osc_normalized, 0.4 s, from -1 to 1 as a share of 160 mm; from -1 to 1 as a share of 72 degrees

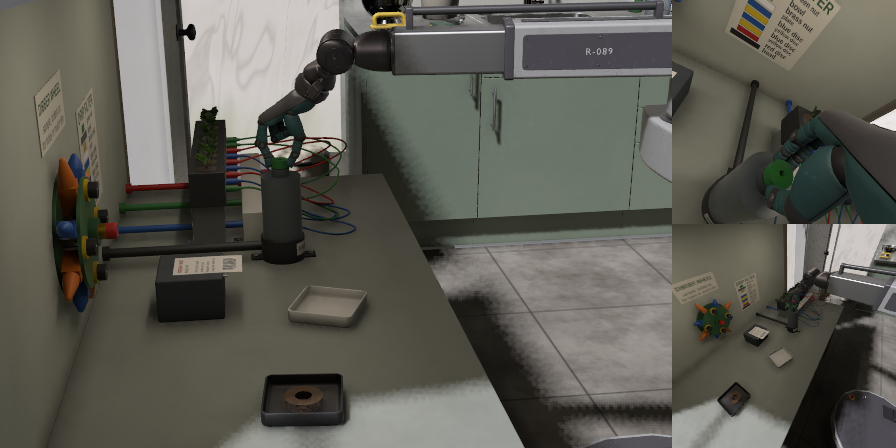R 790 -175 993, -1 1 -100, 91 -41 -1, 22, tips 15 29 122, 23 67 123, 6 66 122, -8 28 66, -17 31 58. Camera 907 1580 1486, -12 -94 -33, -99 13 -2

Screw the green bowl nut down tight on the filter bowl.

[-0.005, -0.001, -0.002, 0.001, 0.000, -0.648, 0.85, 0.000, 0.000, 0.000, 0.004, -0.006, -0.004, 0.000, 0.000, 0.000, -0.002, 0.004, -0.007, 0.000, 0.000, 0.000]
